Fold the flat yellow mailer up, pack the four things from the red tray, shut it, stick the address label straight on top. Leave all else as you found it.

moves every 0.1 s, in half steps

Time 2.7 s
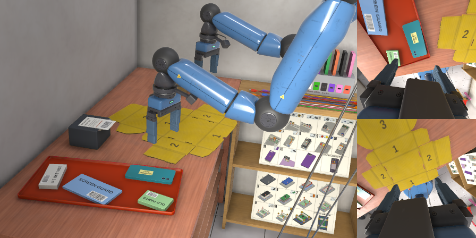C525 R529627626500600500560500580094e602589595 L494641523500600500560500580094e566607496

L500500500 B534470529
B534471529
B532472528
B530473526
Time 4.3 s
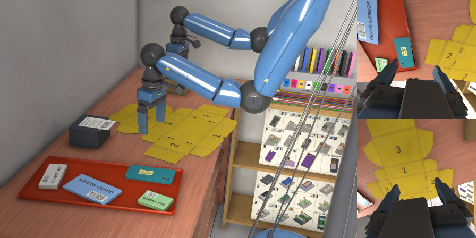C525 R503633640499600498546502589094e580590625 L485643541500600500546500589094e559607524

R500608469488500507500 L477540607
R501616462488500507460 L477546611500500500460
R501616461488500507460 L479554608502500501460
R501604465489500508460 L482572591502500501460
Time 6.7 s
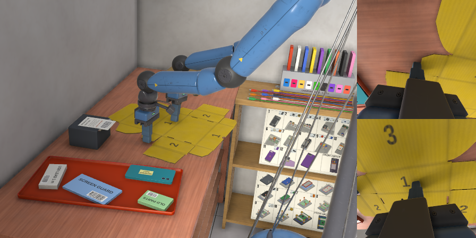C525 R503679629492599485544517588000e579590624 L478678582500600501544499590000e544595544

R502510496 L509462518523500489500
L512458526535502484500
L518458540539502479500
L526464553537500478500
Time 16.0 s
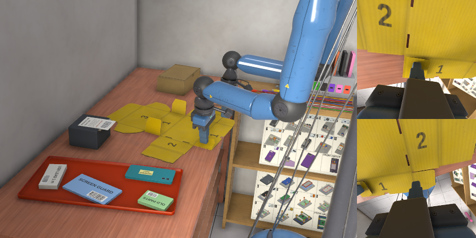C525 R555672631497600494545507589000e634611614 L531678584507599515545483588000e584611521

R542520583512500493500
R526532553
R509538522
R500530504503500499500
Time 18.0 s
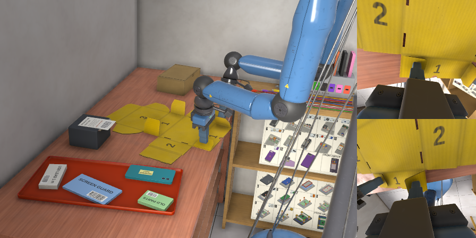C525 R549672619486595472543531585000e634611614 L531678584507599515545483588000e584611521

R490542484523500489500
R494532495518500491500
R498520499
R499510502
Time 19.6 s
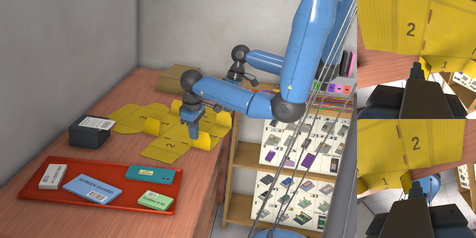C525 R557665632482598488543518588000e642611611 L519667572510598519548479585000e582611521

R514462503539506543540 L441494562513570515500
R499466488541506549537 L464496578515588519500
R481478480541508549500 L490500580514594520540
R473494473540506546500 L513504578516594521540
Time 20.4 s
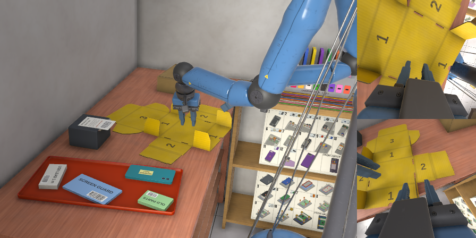C525 R552659625434567534545500589042e669606619 L518669605513596526595495469039e569608535

L534538568507534508531
L524532543504514502500
L511518519
L502506505
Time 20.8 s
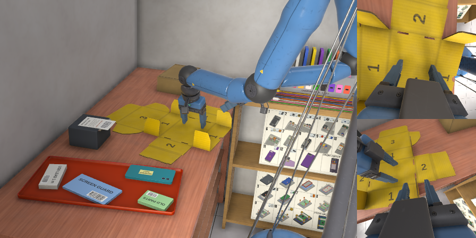C525 R552660625434567534545500589042e669606619 L523675615515595527589499454070e567606541

R500500500 L500502500
hold
hold
hold
hold
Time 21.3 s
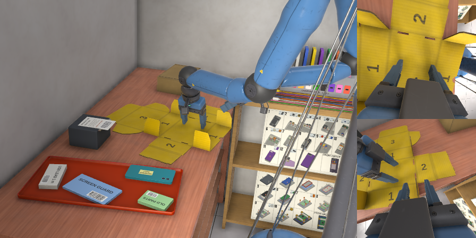C525 R552660625434567533545500589042e669606619 L523676615515595527589499454070e567606541

hold
R499500502
hold
hold
R497528501503500504500 L499516497
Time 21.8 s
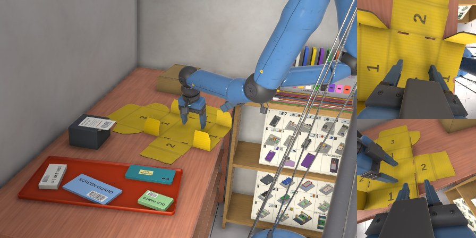C525 R552660625434567533545500589042e669606619 L523676615515595527589499454070e567606541

R493556501504500506478 L497530496
R489564499504500506500 L497528496
R489560499504500506500 L498528495
R493538501502500505500
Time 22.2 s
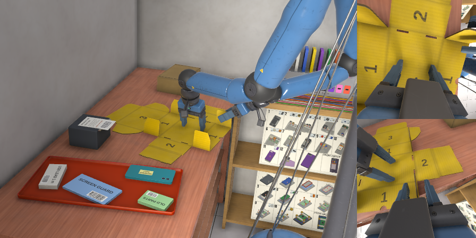C525 R551672625430562536545500589038e664607619 L522678615514595528589500454070e566605542

L498528495
hold
R495500502501500498480
hold
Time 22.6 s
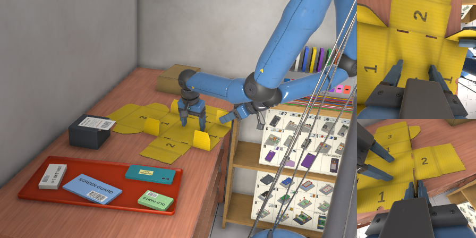C525 R551674625430561536545500589008e664607619 L522678615514595528589500454070e566605542

hold
hold
hold
hold
R492498507491502482500
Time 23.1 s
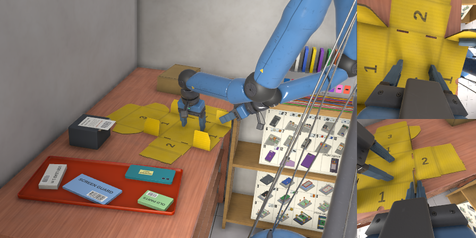C525 R550674625431563535545500589006e664607619 L522678615514595528589500454070e566605542

R488496510482502464500
R486496511478502458500 L498530495
R484496510481502457500
R482498509481500457500
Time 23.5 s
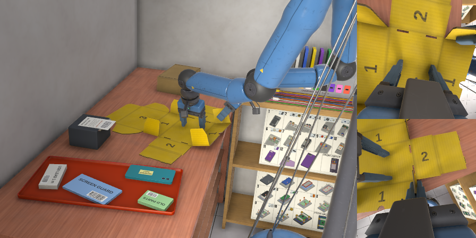C525 R549672626455586523545499589006e655610614 L522678615514595528589500455070e566605542

R482500509478500458500
R482502509478502458500
R482502509480502459536
R485504508483502467500
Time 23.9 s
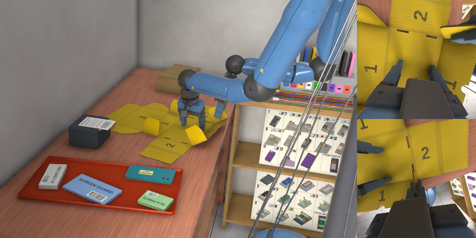C525 R546671627484598508545500589006e637611613 L522678615514595528589500455070e566605542

R488504507488502479500
R490498506495500488500
R494484504
R495456502
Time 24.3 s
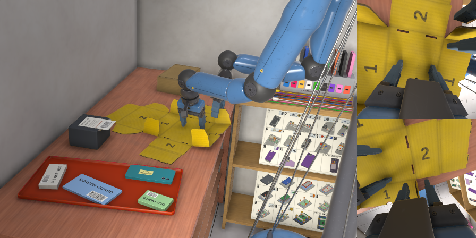C525 R545669627491599505545500589042e629611614 L522678615514595528589500455070e566605542

R489428504
R466426519498500495500
R438442536497500492500
R413468551497500492500
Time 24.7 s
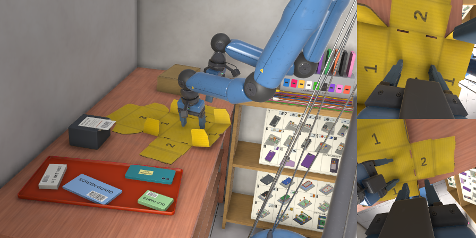C525 R537653632494600503545500589042e620610616 L522678615514595528589500455070e566605542

R399494555497500492500
R393506555496500494500
R393510550496500494500
R402520546498500495500
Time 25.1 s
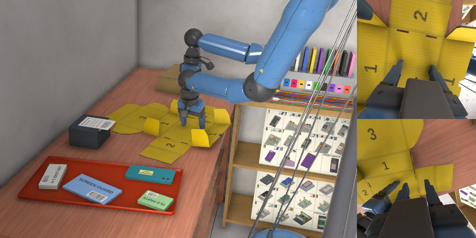C525 R514654644499600501545500589042e595600623 L522678615514595528589500455070e566605542

R414532540499500497500
R443546526
R472556511500500500478
R491566505
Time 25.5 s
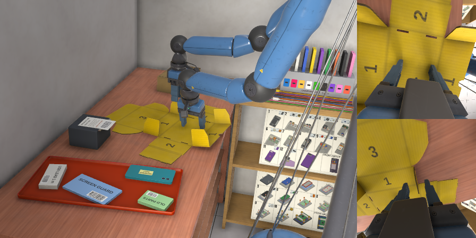C525 R505663648501600500545499589042e580590628 L522678615514595528589500455070e566605542

R496568503
R495558502
R495542502500500500480
R496524500
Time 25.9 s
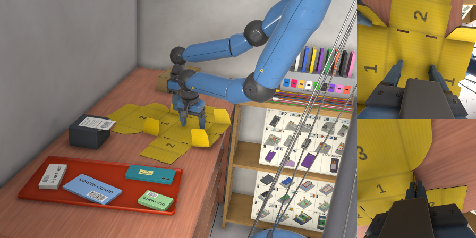C525 R505674648500600500545500589007e575585629 L522678615514595528589500455070e566605542

hold
hold
R500510504500502500500
R500508504505502509500
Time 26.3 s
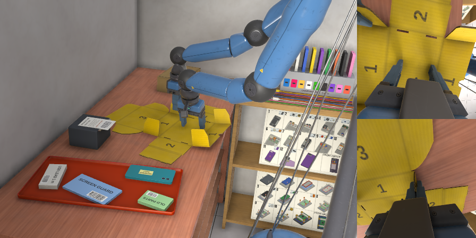C525 R505674648499600500545500589006e575585629 L522678615514595528589500455070e566605542

R501504503512502521500
R504500502515502528500
R506498501518502531500
R507496499520502536500
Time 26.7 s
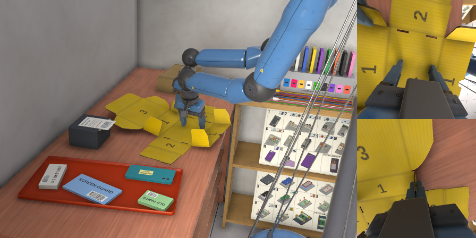C525 R506672647478597511545500589006e592599624 L522678615514595528589500455070e566605542

R512496497517502533500
R519496494512502521500
R527498491
R531500486498500495500
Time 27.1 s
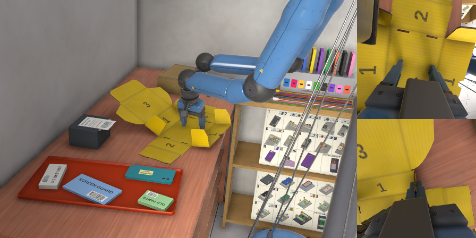C525 R509670646463591519546500589007e607606619 L522678615514595528589500454070e566605541

R536504482
R536508480495500491500
R537512483496500489500
R536516482496500489500
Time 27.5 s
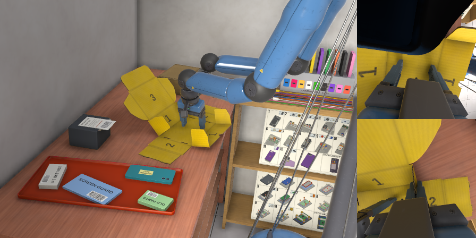C525 R516671642466592517546500589007e612608618 L522678615514595528589500454070e566605542

R536520482496500489500
R535524484
R532528485495500491500
R531532486495500488500
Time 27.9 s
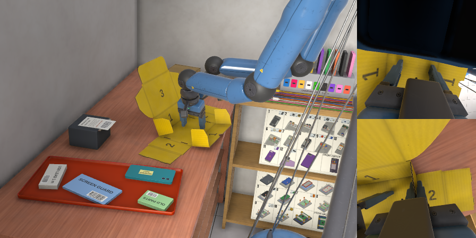C525 R521674640468593516546500589007e617609617 L522678615514595528589500454070e566605542

R526532488 L500524496
R522530491495498491500 L499516493
L500488487
L497452479497502501509
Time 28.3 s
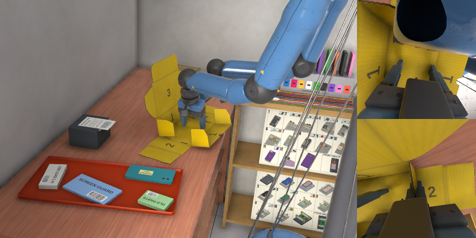C525 R523676638470594515545500589006e619610616 L522676613515595527589499454070e567606540

L485424468494510508500
L472420448489520514500
L456432430483528521500
L442448418477534524500
